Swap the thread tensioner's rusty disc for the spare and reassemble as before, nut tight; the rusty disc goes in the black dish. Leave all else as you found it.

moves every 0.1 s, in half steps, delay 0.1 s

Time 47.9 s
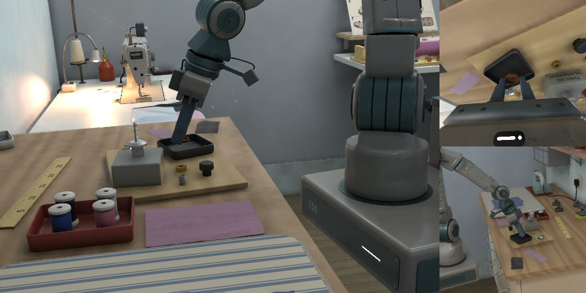C517 R477568483461592502493500400030e567460493

R502510501
hold
hold
hold
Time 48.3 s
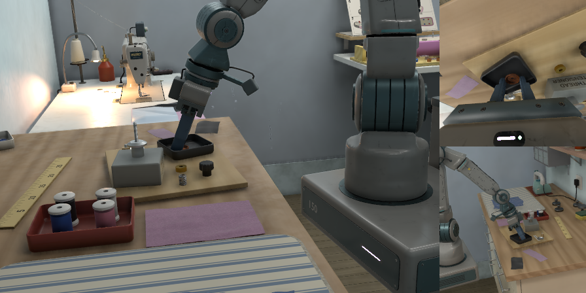C517 R476571483461592503494500400030e565459488

R500500500500500500506
hold
hold
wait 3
R498492499500494500500
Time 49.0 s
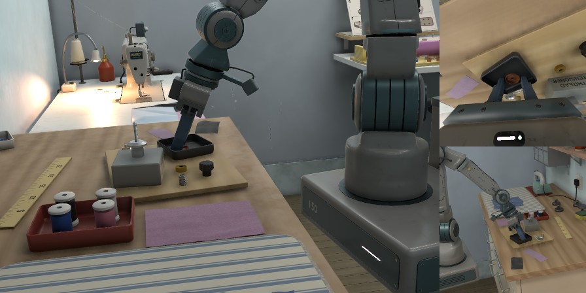C517 R476571483461592502494500400036e565459488

R500482497500488500500
R498466499500478500500
R496456499500468500500
R486458502500462500500
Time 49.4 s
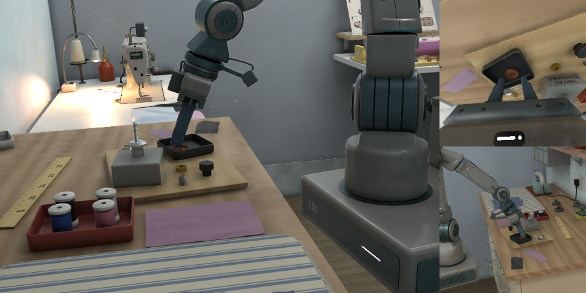C517 R476567483461592498504500400036e568460495

R475470506499462502503
R463486508500462500500
R454494512500462500500
R449500513500462500500
